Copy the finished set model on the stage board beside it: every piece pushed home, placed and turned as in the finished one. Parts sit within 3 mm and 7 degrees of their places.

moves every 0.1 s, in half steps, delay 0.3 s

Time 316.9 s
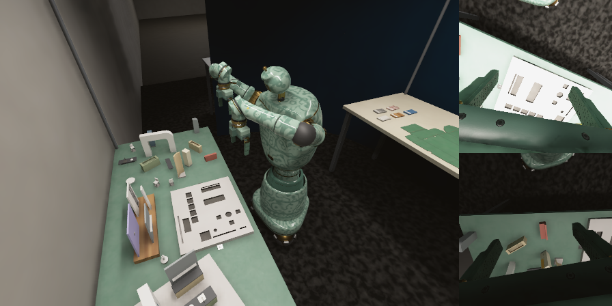C539 R494650543499600499547500412110e482618611 L510663467501600500547500412110e567618424

hold
R502494502 L502494502
R504482502e504484502 L504480502e510470510
R506466502e510468502 L504464502e519446517
R506450502498500502500e514456503 L504450504498500502500e519438521
R504448502e516454501 L504448502e515444519
R500454500e514456501 L500452500e515448515
R500460500e512458502 L500460500e510454512
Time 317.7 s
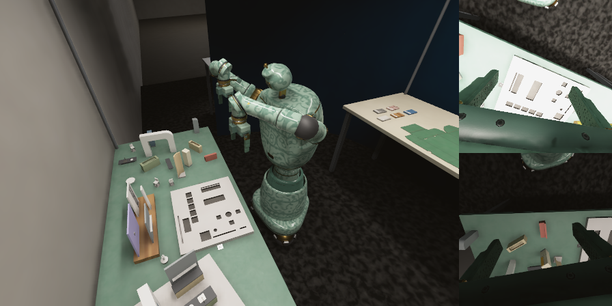C539 R495641544499600499547499412110e484612611 L510655467500600499547499412110e570609427

R500458500e512456502 L500460500e508456512
R500460502e512456502 L502460500e508456512
R500458500e512454502 L500456500e508454512
R500456500e512452500 L500456500e506454512
R500458500e512454500 L500460500e506456512
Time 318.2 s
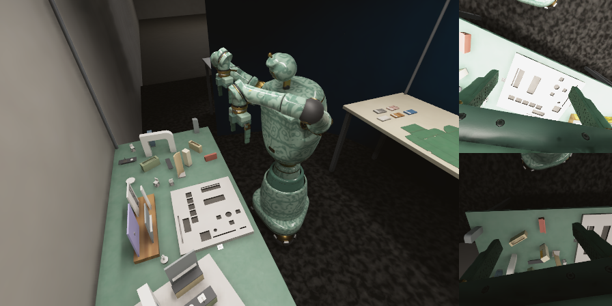C539 R494631544499600499547499412110e488600612 L510644467500600499547499412110e573596431

R498468498500500500500e508460500 L500468500e504462508
R498484498e504474500 L498482498502500500500e500474504
R498496498500500500500 L498496498
hold
hold
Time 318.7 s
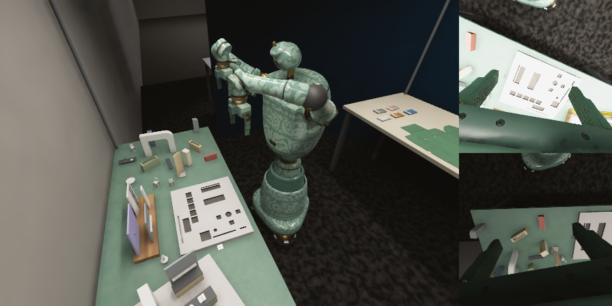C539 R494622543499600499547500412110e490589612 L510635467500600500547500412110e574585434

R502496502500500500500
L502496502
L503498486
L508500458498500502500
L515502423496498504500
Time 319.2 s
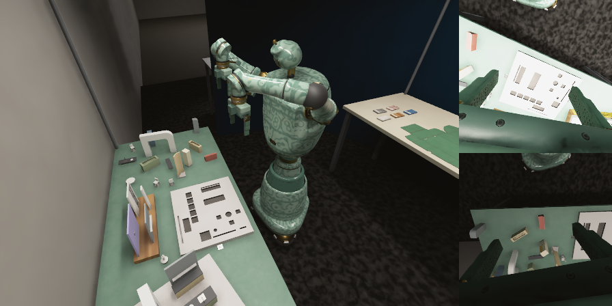C539 R494622543499600499547500412110e490589612 L510636466500600500547500412110e574585434

L520502395494498508500
L521502379492498512500
L523504373491496514500
L523504371489496514500
L521502373487496517500
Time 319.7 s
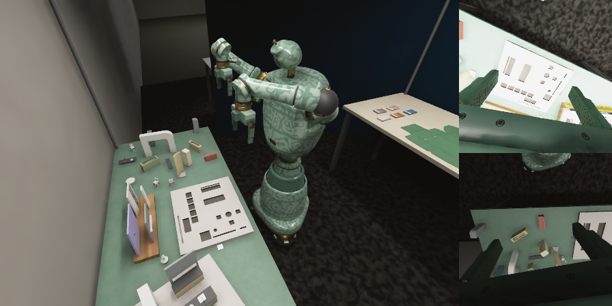C539 R494622543499600499547500412110e490590612 L513636445495600497548500412110e584590424

L521500373487496517500
L521502373487496519500
L521502373487494519500
L521500371487494519500
L521500371487496521500
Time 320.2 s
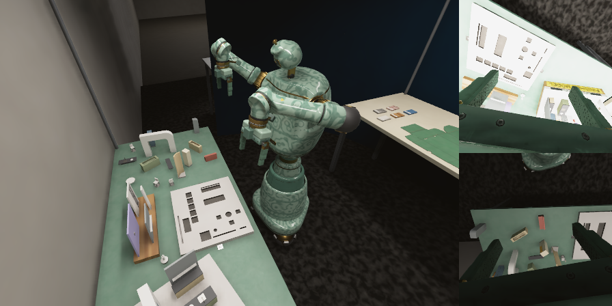C539 R494622543499600499547499412110e490589612 L519638408478597485552499414110e600601414

L521502373487496521500
L523500371487496519500
L523500373489496516500
L521500379491496514500e504510498
L520500387492496512500
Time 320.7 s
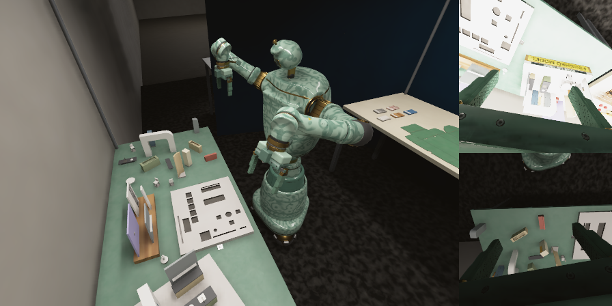C539 R494622543499600499547500412110e490589612 L525639373464590475555499417110e610612410

L516498407492498510500
L511500430
L506498454496498504500
L503496472
L501496486
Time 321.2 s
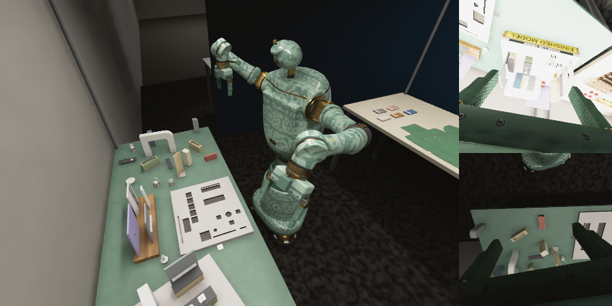C539 R494622543499600499547500412110e490589612 L530639349457585471557500418110e607614410

L500498494498500502500
hold
hold
hold
hold
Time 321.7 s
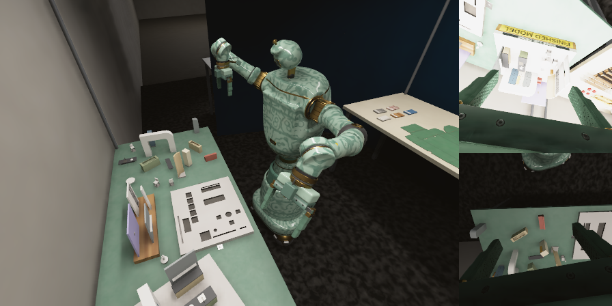C539 R494622543499600499547500412110e490589612 L530639345456584469557500418110e605614410

L500496502
hold
hold
L500498502
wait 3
Le498510498
Le496522496
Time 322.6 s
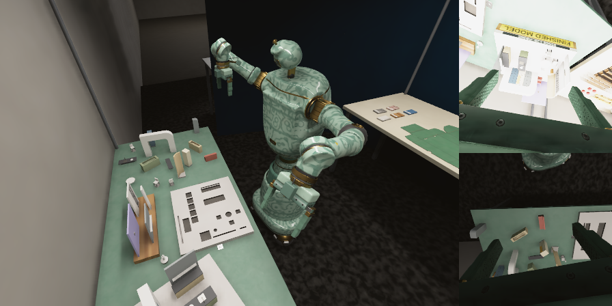C539 R494622543499600499547500412110e490589612 L530639346456584469557500418110e605614410

Le494524494
Re500500500 Le490524496
Le488524498
Le486526499
Le486524499
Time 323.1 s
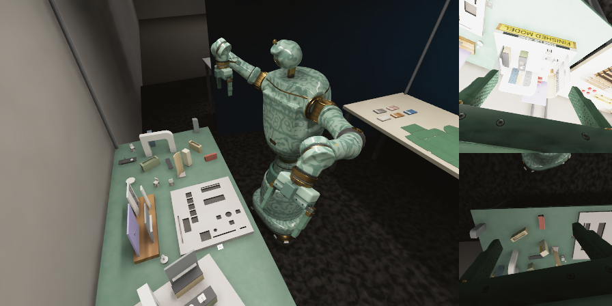C539 R494622543499600499547500412110e490589612 L530639346456584469557500418110e603618409

Le484522499
Le482526501
Le480528503
L502500502e478524501
Le480522503
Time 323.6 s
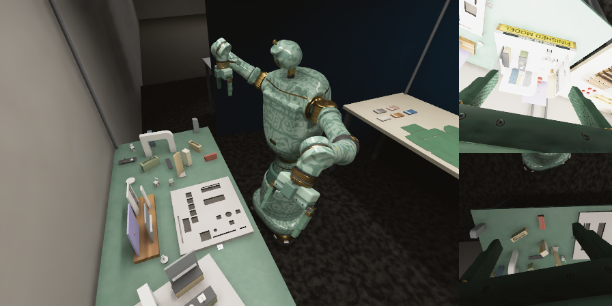C539 R494622543499600499547500412110e490589612 L530639346456584469557500418110e599625409

L504500506e480524501
L519500523502496498500
L538498547504492498500
L555496566508490496500
L565498580510486494500
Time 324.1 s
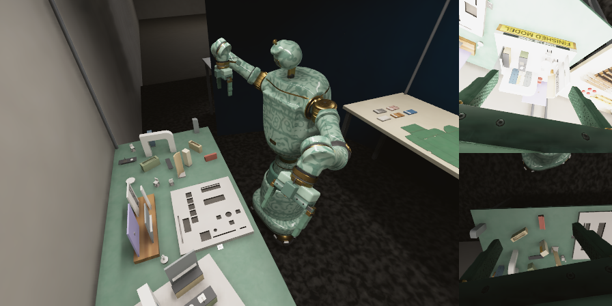C539 R493622543499600499547500412110e490589612 L531639348457585469558500418110e597632409

L567500585514482491500e590486499
L567500587516480491500
L567500585516478489500
L569502585516478489500
L567502585516476489500
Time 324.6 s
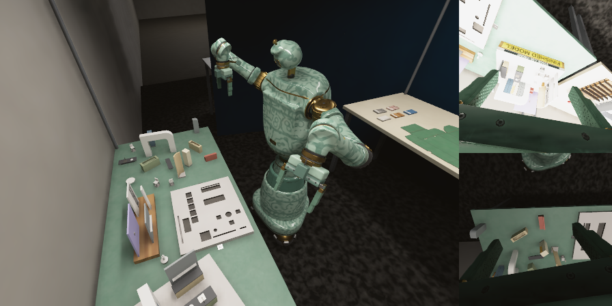C539 R494622543499600499547500412110e490590612 L547638368465589470569502428110e619633408

L567502585516476489500
L569500585514476487500
L565500582512478490500
L552502564510484492500
L538502547508490494500
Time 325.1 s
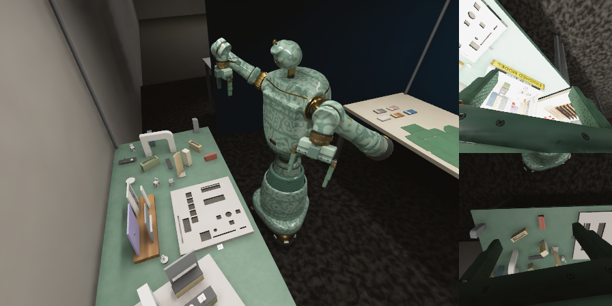C539 R494622543499600499547500412110e490589612 L565638390480594473584502445110e635627412

L532504539508492496500
L530504539506492496500
L529502537506494496500e520496511
Re502498500 L527500535504496496500e529480515
L523500531504496496500e529472519
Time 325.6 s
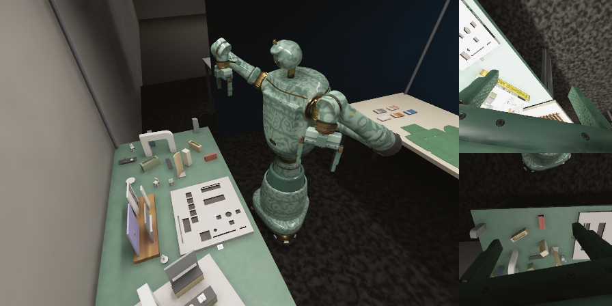C539 R494622543499600499547500412110e490589612 L576638403487596475589500455110e643626415

L519500527
L513496520500498498500
L506498508
hold
hold
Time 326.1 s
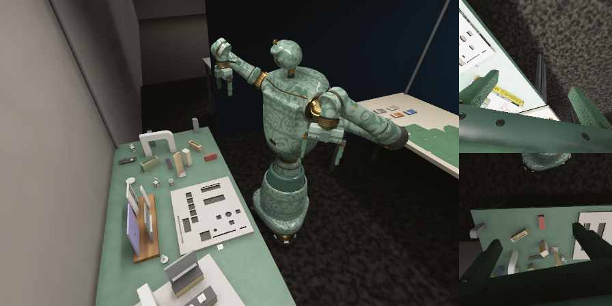C539 R494622543499600499547500412110e490589612 L581638410490597477590499457110e649621418

hold
L500498502
hold
B501502501
B505505504
B509508509
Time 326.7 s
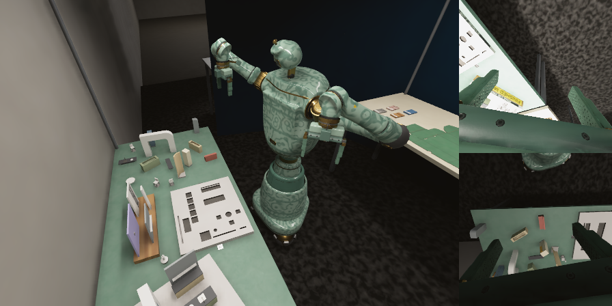C539 R494622543499600499547500412110e490589612 L581638410490597477591499458110e649621418

B512513513
B516517515
B520520518
B522523522
B525526525
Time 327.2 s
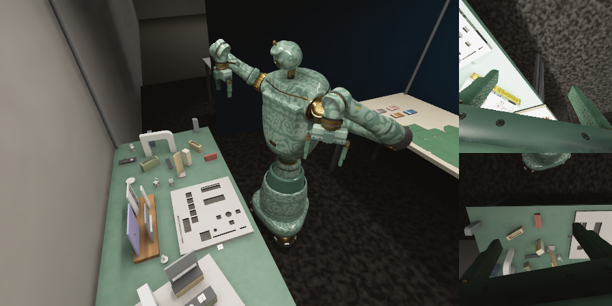C539 R492622533499600499550499413110e486589601 L584638402491597476592499461110e651621413

B527528526
B528530528
B529532529
B530532529
B530532529
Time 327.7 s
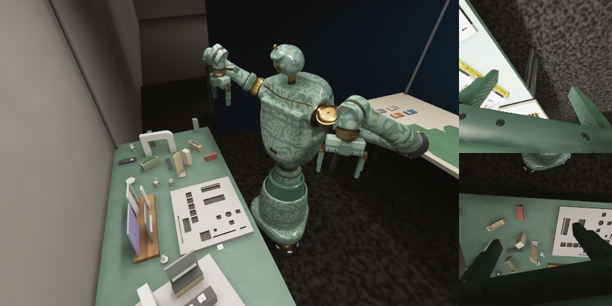C539 R489622508499600499557500418110e477589572 L591638385493597476595499468110e658621400

B530531529
B529530528
B527528526
B524526524
B522524522
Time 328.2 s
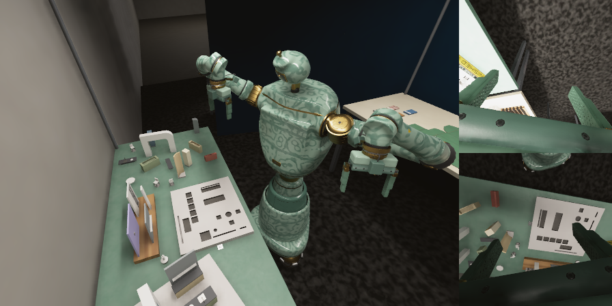C539 R489622474499600499566500424110e469589537 L603638363495597475598499479110e669621385

B519520518
B516516515
B512512512
B508509508
B504505504
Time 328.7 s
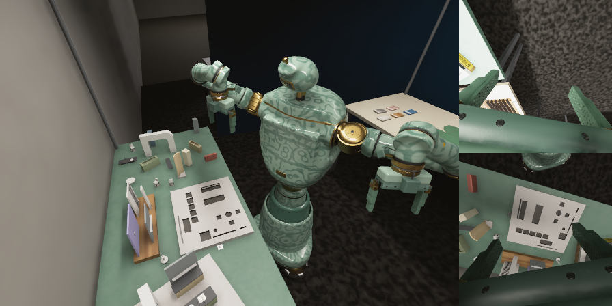C539 R491622446500600499572500430110e466589511 L614638346498597475599499487110e677621375

hold
hold
hold
hold
hold
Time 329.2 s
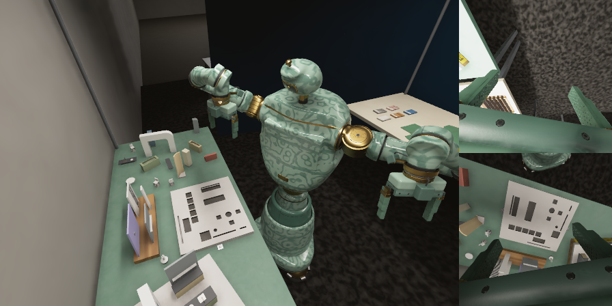C539 R492622442500600499573500431110e466589506 L617638344498597475599499489110e678621373

hold
hold
R481514519500504500460
R457532536500510500460
R436548556500518500460
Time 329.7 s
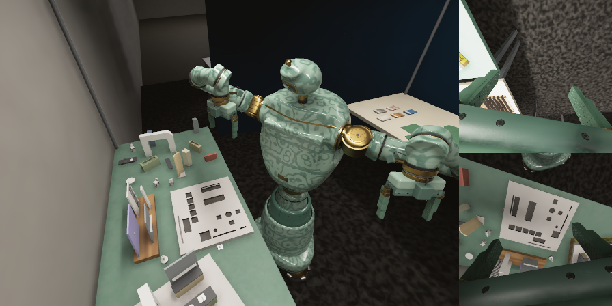C539 R492622442500600499573500431110e466589506 L617638344498597475599499489110e678621373

R425558573500524500477
R423564579500530500500
R425568583500536500500
R429568587502540500500
R431566589502544502500
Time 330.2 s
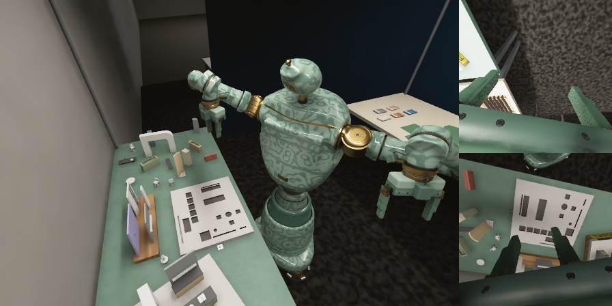C539 R477634455500600499562499421048e462602526 L617638344498597475599499489110e678621373

R435568593502548502500
R442568594502550502500
R446568596502550500500
R450568600502552500500
R454568602502552502500
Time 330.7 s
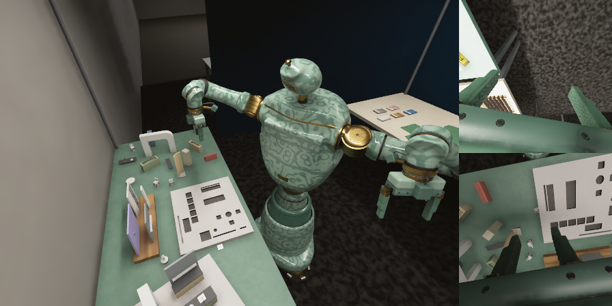C539 R459652479500600499526499404048e467621550 L617638344498597475599499489110e678621373

R458570604502552502500
R464570607502552500500e566542560
R468568607502550500500e568518555
R472568609502546502500e570512549
R476568611502542504500e568520541
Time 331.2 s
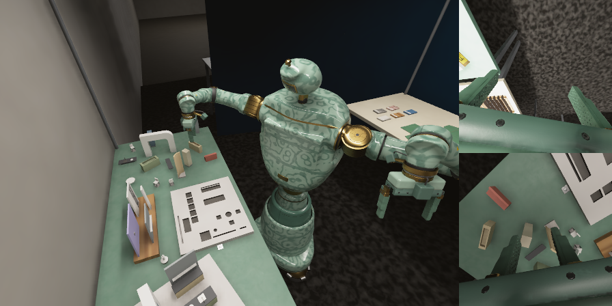C539 R447672506501600499479499402048e483638568 L617638344498597475599499489110e678621373

R482570609502538502500e565528534
R486574605502534502500e557514528
R490574596500526502500e551510522
R495572588500520502500e543520514
R497558566500514502500
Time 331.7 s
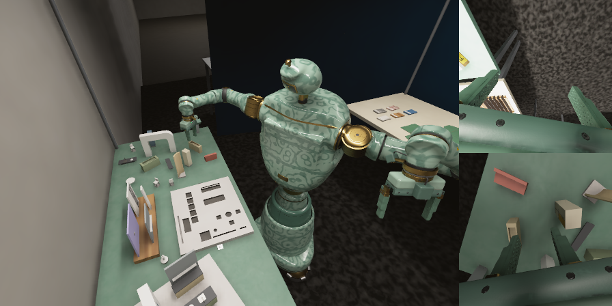C539 R441691534500600500443500418048e500643578 L617638344498597475599499489110e678621373

R498546546502508500500
R499530526502504500500
R498518512
R498508504
hold
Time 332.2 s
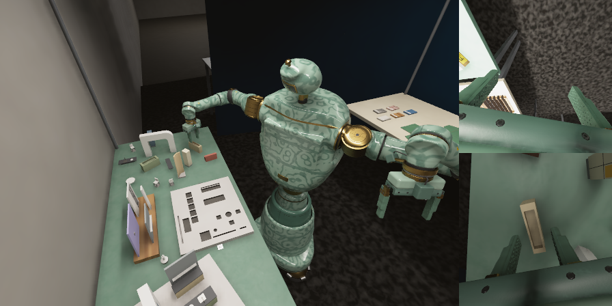C539 R440707553500600500433500426048e506646580 L617638344498597475599499489110e678621373

hold
R500498500
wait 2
R500526498e500516496
R498552496e498528492
R498556498
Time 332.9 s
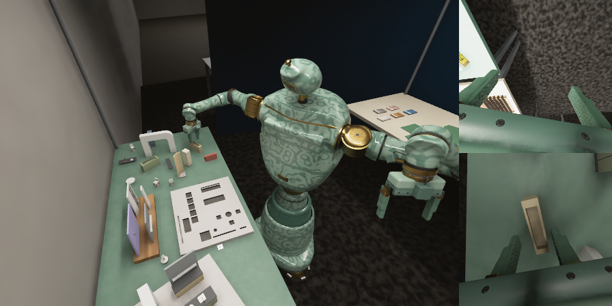C539 R440708553500600500432500427048e507647580 L617638344498597475599499489110e678621373

R500548500
R502534500
R500520500498500502500
hold
hold
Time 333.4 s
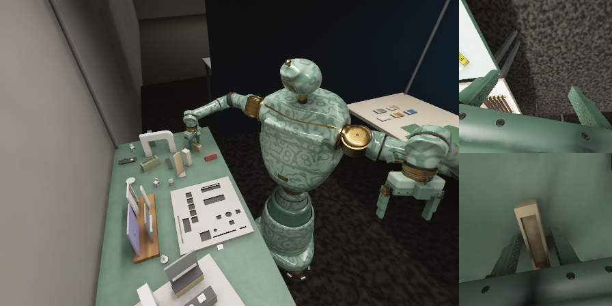C539 R439721553500600500432500426048e505652578 L617638344498597475599499489110e678621373

hold
R500500500500500500460
R500500500500500500460
R500500500500500500464
hold
hold
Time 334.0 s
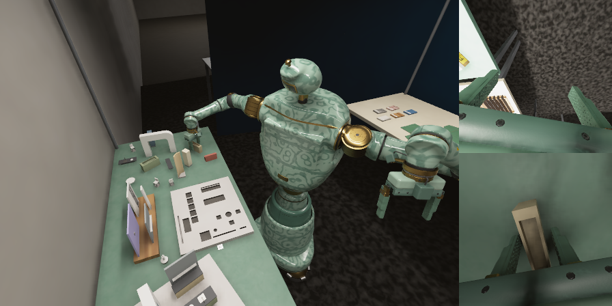C539 R439722553500600500432499427025e506652578 L617638344498597475599499489110e678621373

hold
R500482496
R501462486500498500500e496488502
R503440466500494500500e494484502
R502424444500490500500e480474499
R505412422500484498500e468466495
R508410408500478498500e455466488
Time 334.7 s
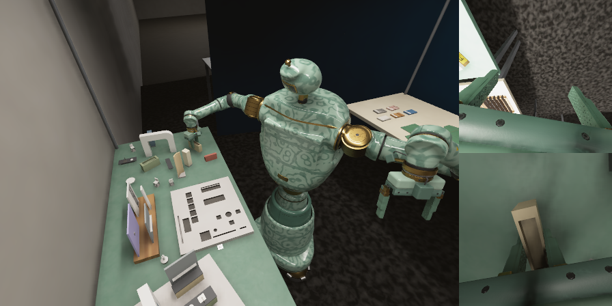C539 R439717551499600500433499426025e505650579 L617638344498597475599499489110e678621373

R512412397500472498500e449470482
R516420391500468498500
R521438381500460500500
R529462375500454500500
R535492373498450498500
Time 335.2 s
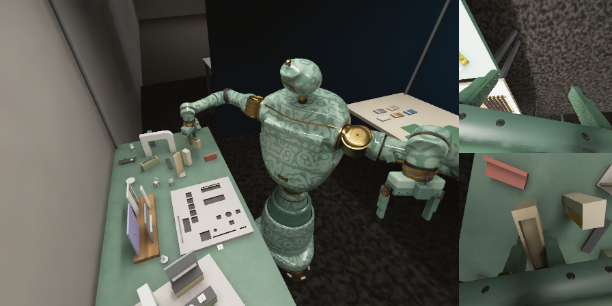C539 R441694528499600500448500414025e494641575 L617638344498597475599499489110e678621373

R539516372498450498500
R545534376498450498500
R551544380498452500500
R558550382498456500500e428470401
R560552388498462498500e436472390
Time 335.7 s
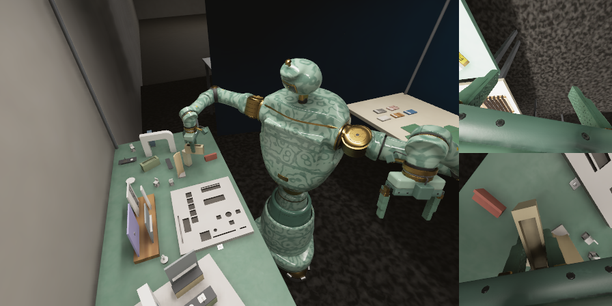C539 R449690495499600501489501401025e474632560 L617638344498597475599499489110e678621373

R558556398498470498500e446480386
R555560410498478498500
R542558436496486500500
R525550465496492500500
R510538488
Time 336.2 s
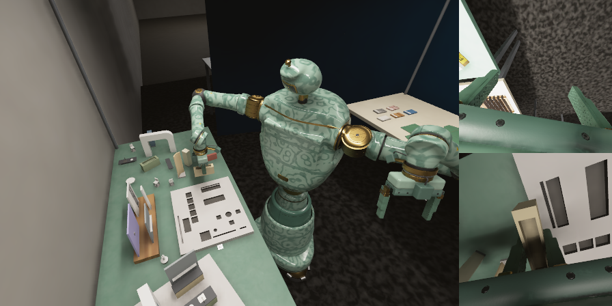C539 R464704465499600501523501403025e458627530 L617638343498597475599499489110e678622373

R502524498
R502512500
hold
hold
hold
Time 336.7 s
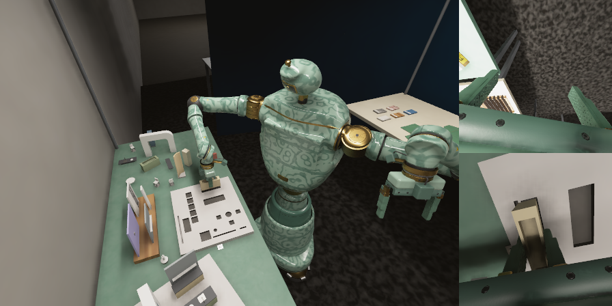C539 R468714458499600500528500404025e456630523 L617638344498597475599499489110e678622373

R498502500
R498506500
R500510500
R502512500
R500512500
R500512500
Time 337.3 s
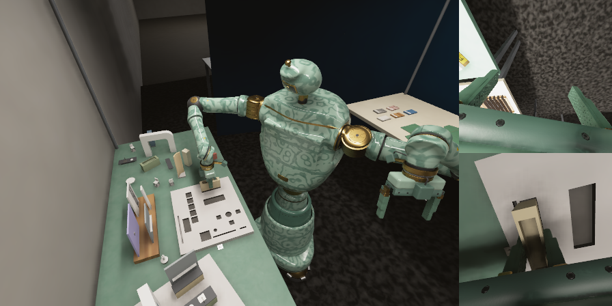C539 R468716458499600500528500404025e456631523 L617638344498597475599499489110e678622373

R500512502
R500510502
R500506502
hold
hold
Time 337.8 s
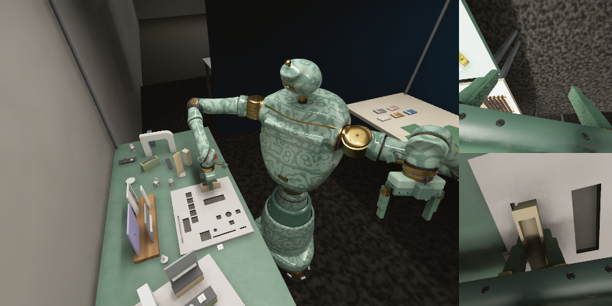C539 R468719458499600499529500404025e456632522 L617638343498597475599499489110e678622373

R500504500500500500512
hold
hold
hold
hold
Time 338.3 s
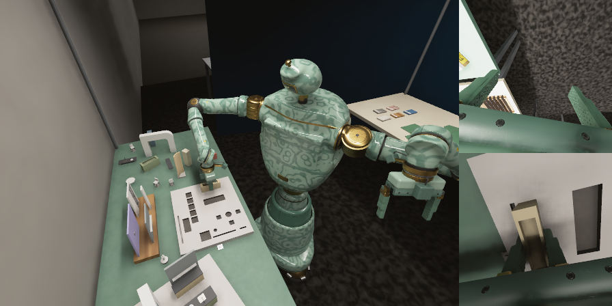C539 R468720458499600499529500404037e456633522 L617638344498597475599499489110e678622373

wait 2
R500466502500500500513
R498434504
R485420515502506500500
R465418529502512500500
R440422552500526500500
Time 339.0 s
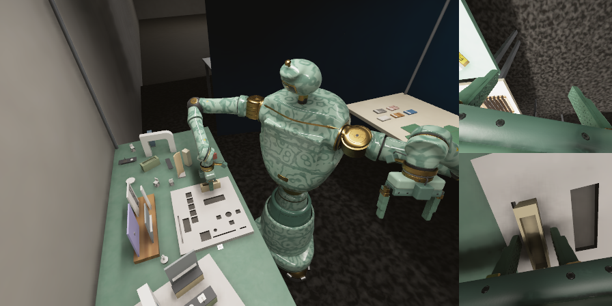C539 R468713458499600499529499404050e456630524 L617638343498597475599499489110e678622373

R419428571500540500500
R409436582502552500500
R405438584502562500500
R405440584502570500500
R405444584502574500500
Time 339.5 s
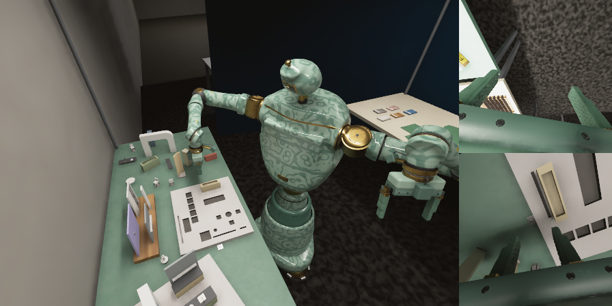C539 R451693473499600499500499400050e463627544 L617638344498597475599499489110e678622373

R401454586502576502500
R403472586502574502500
R411510577502566500500
R421550569502556500500
R430584563502548502500
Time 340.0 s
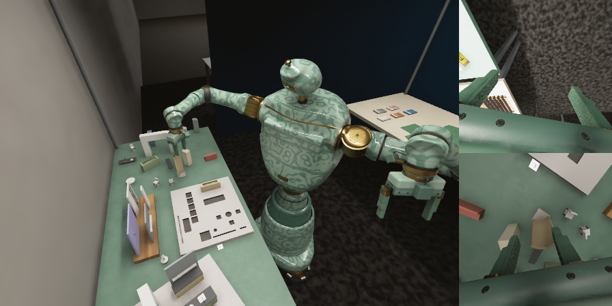C539 R426681495500600499439499421050e469629554 L617638344498597475599499489110e678622373

R438602558502538502500e487502486
R442606552500530502500e483500473
R446602548500524502500
R459584540500518502500
R471562527500510504500
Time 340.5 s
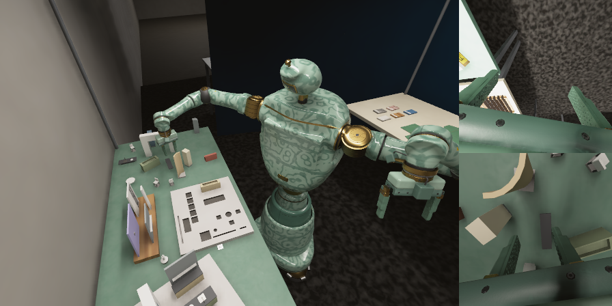C539 R408702511501600500413501451050e466630550 L617638344498597475599499489110e678621373

R483540517500506504500
R490524510
R496510504
hold
hold
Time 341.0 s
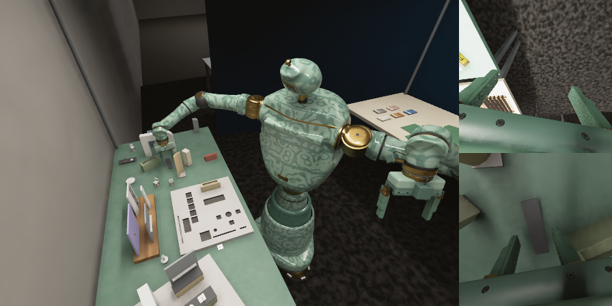C539 R401717518500600500408500460050e462633542 L617638344498597475599499489110e678621373

hold
R502520500
R502540500
R500536500
R500522500
R502510500
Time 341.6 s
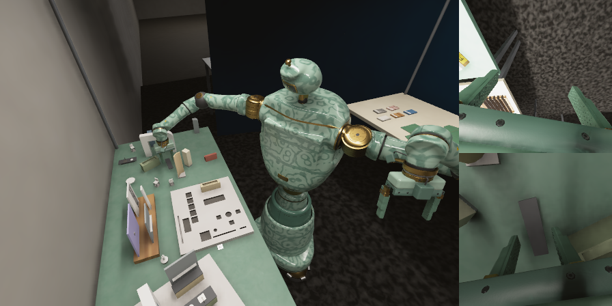C539 R401722518500600500408500460050e462635541 L617638344498597475599499489110e678621373

hold
hold
R500500502500500500460
R500500500500500500460
R500498500500500500460
